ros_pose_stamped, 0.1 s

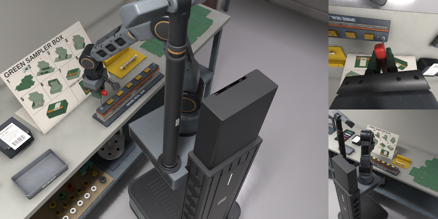R 323 239 172, -1 0 -100, -53 85 0, 17. Base. Camera -544 569 1168, 50 -38 -77, -59 -81 2
pose: {position: {x: 0.3231, y: 0.2391, z: 0.1722}, orientation: {x: 0.278, y: -0.961, z: 0.001, w: 0.003}}
gripper: {position: 0.0172}
base: {forward: 0.0000, left: 0.0000, turn_left: 0.000}

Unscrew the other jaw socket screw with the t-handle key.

pose: {position: {x: 0.3231, y: 0.2390, z: 0.1710}, orientation: {x: 0.495, y: -0.869, z: 0.002, w: 0.003}}
gripper: {position: 0.0009}
